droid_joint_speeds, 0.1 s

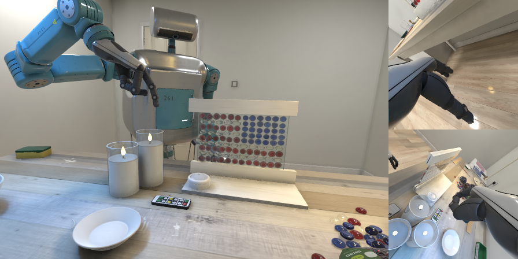R joints 64 69 -33 111 92 -79 -11, 489 -318 990, 0 -2 -100, 70 71 -2, 0, tips 33 78 94, 29 110 121, 5 40 64. L joints -12 10 -30 122 -23 -66 34, 340 120 652, 0 0 -100, -100 0 0, 96, tips 15 12 123, 21 -106 124, 4 -106 125. Torso joints 229. Camera 960 -453 1007, -81 56 -17, 57 82 2

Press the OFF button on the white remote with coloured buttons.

[0.12, -0.48, -0.15, -0.64, 0.04, -0.17, -0.89, 1.00, 0.000, 0.000, 0.000, 0.000, 0.000, 0.000, 0.000, 0.000, 0.000, 0.01, 0.00, 0.00, -0.01, 0.01, 0.00, 0.00, 0.00, 0.000, 0.000, 0.000, 0.000, 0.000, 0.000, 0.000, 0.000, 0.000, 0.000]
